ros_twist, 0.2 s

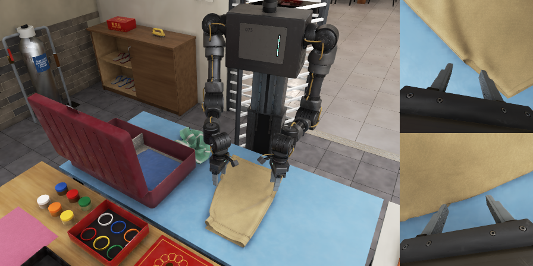R 506 -45 62, 0 0 -100, 100 -5 0, 78. L 471 204 86, 17 -2 -99, -89 -44 -14, 55. Base. Camera 1520 380 1104, -72 -37 -58, -44 90 -3

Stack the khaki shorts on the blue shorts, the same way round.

right_twist: {linear: {x: -0.034, y: 0.013, z: -0.011}, angular: {x: 0.02, y: -0.01, z: -0.06}}
right_gripper: {position: 0.076}
left_twist: {linear: {x: 0.036, y: -0.029, z: -0.043}, angular: {x: 0.06, y: 0.17, z: -0.60}}
left_gripper: {position: 0.058}
cmd_vel: {linear: {x: 0.000, y: 0.000}, angular: {z: 0.00}}
